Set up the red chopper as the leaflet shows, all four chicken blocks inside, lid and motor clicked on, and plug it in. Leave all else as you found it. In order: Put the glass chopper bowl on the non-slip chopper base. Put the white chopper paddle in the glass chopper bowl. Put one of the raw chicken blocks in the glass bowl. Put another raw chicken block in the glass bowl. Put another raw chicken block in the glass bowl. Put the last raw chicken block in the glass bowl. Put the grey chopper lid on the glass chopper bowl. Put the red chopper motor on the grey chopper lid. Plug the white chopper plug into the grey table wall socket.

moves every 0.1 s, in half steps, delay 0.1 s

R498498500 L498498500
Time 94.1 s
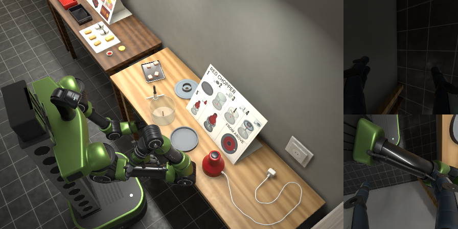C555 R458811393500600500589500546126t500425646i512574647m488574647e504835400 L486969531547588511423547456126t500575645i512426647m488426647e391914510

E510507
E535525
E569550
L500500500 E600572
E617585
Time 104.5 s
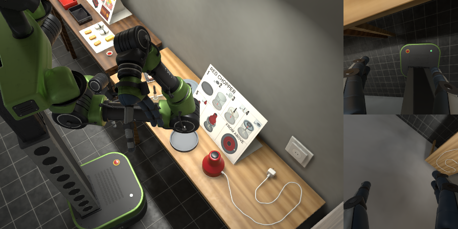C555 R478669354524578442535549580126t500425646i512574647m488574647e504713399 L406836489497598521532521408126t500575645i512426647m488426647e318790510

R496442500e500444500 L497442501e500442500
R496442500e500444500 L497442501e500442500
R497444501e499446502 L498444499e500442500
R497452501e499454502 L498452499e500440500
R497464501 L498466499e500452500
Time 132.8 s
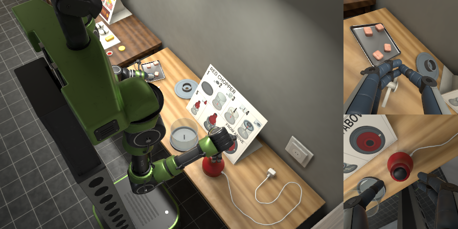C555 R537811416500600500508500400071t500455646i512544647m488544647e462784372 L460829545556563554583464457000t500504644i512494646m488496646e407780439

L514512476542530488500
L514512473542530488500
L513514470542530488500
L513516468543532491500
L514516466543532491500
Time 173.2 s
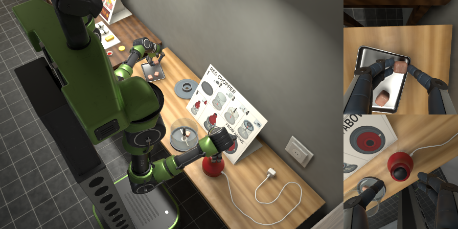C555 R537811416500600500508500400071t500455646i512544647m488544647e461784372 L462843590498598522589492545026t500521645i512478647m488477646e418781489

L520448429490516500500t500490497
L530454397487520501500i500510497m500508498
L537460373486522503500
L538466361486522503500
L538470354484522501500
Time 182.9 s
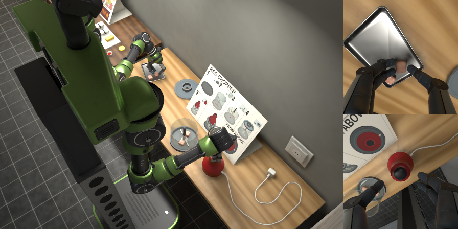C555 R537811416500600500508500400071t500455646i512544647m488544647e461784372 L464842568500600500592500460023t500523645i512481646m488484646e419780494

L533450404492524509500m500504500
L540456379492524509500m500504500
L542462366492524509500m500504500
L541466360493522507500m500504500
L542468359493520507500m500504500
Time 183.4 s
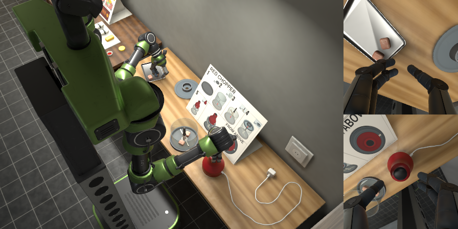C555 R537811416500600500508500400071t500455646i512544647m488544647e461784372 L470833549494600495584503446021t500523645i512480647m488489646e418783483

L540470358491520506500m500505500
L540468358491520506500m500505500
L539468359491520506500t500498500i500502500m500501500
L539468359491520506500t500493498i500505499m500503498
L539466359491520506500t500495500i500505500m500502500
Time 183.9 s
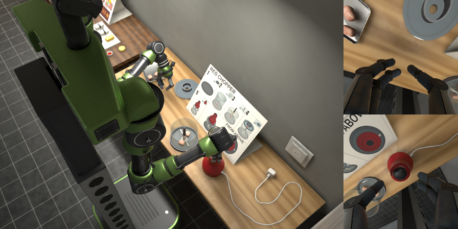C555 R537811416500600500508500400071t500455646i512544647m488544647e462784372 L478827521488599492576504435017t500522645i512481646m488494646e415784472

L538466358491520506500t500496500i500504500
L538466358491522506500t500497501i500504500m500500501
L536466360490522508500t500496500i500504500
L538466358490524508500t500496500i500504500
L538468358490524508500t500496500i500504500
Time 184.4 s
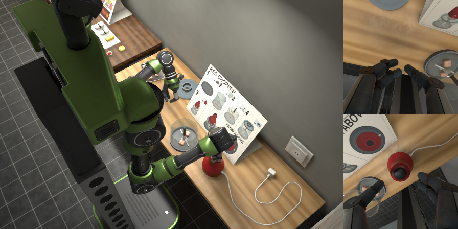C555 R537811416500600500508500400071t500455646i512544647m488544647e462784372 L486821494482598489566504425006t500514645i512487646m488496646e413784468

L539472356489526509500t500496500i500504500
L539478356489526509500t500496500i500504500
L539488359489528509500t500496500i500504500
L539498364489528509500t500496500i500505500
L535506386490524508500t500499500i500501500m500501500
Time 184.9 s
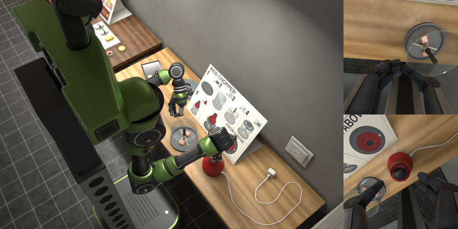C555 R537811416500600500508500400071t500455646i512544647m488544647e462784372 L493816467474596488551503414000t500508645i512493646m488496646e419784468

L528510410491520506500t500496498i500503498m500504498
L519510445t500492496i500506497m500507497
L508506471494506501500t500490495i500507497m500508496
L502502490t500494498i500504499m500505498
Lt500500501i500499501m500501500
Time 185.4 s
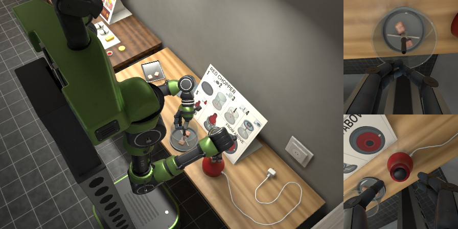C555 R537811416500600500508500400071t500455646i512544647m488544647e462784372 L498818453469594487541501409000t500505644i512497645m488498646e424783468

hold
hold
Li500501499
Lt500498499
Li500501500
L497500501i500501500
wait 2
L492496519502498497500
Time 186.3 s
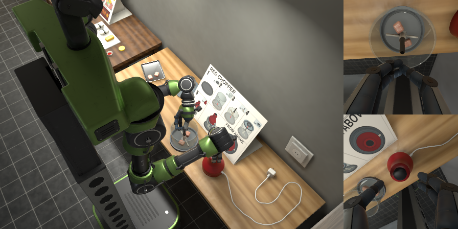C555 R537811416500600500508500400071t500455646i512544647m488544647e462784372 L498818453469594486541500409000t500506645i512496646m488497646e424783468

L486492541503494492500
L478492574504490488500
L468496602504486483500
L461504624505484482500
L458510634506482480500t500499499m500501499
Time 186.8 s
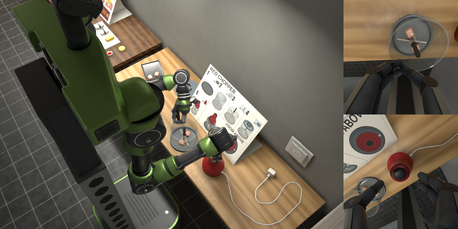C555 R537811416500600500508500400071t500455646i512544647m488544647e461784372 L494817466477596486547498412000t500506645i512496646m488497646e417784468

L456518637507482483500t500505500i500495500m500495500
L455522639507480483500t500516501i500484501m500483501
L455526639507480486500t500522501i500477501m500477501
L453530638507480486500t500519500i500480500m500480500
L454530636508480488500i500488500
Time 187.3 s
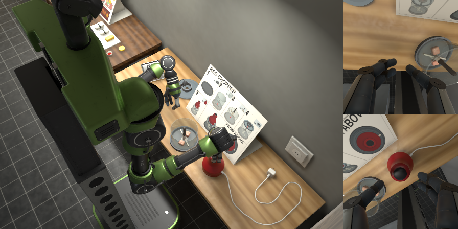C555 R537811416500600500508500400071t500455646i512544647m488544647e462784372 L486822493490599487558495419032t500526645i512476647m488477647e411784468

L456530637508480488500t500504500
L458530638508480491500
L456528640508480491500
L456526640507478493500
L456524640509478494500
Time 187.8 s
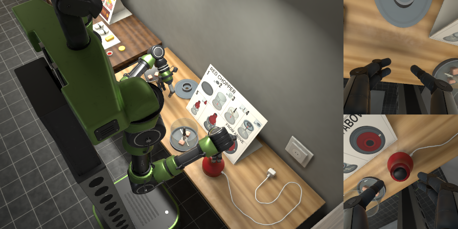C555 R537811416500600500508500400071t500455646i512544647m488544647e462784372 L478827520499600490568494427041t500530645i512471647m488472647e414784471

L456522640508478496500
L456520640509478497500
L456518640508478498500
L458518638510478500500
L459520637510478502500
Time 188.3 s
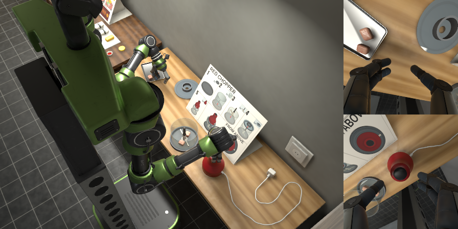C555 R537811416500600500508500400071t500455646i512544647m488544647e461784372 L470832547502600495578495438041t500530645i512471647m488472647e418782484

L459522630509480504500
L464520609508482506500
L470518582507488505500
L480510550505492503500
hold
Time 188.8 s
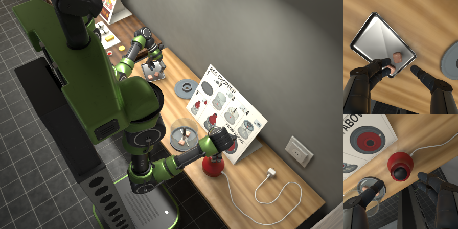C555 R537811416500600500508500400071t500455646i512544647m488544647e461784372 L464836568500600499585499447041t500530645i512471647m488472647e420779496

hold
hold
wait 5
L501498496
hold
hold
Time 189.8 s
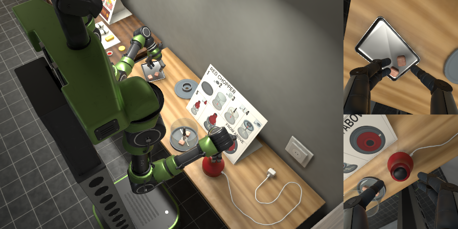C555 R537811416500600500508500400071t500455646i512544647m488544647e461784372 L463836569500600500585500447041t500530645i512471647m488472647e420779497

hold
hold
L499506497501494498500i500501500
L499514497501488498500
L501526496500482500500
L501534496500478500500
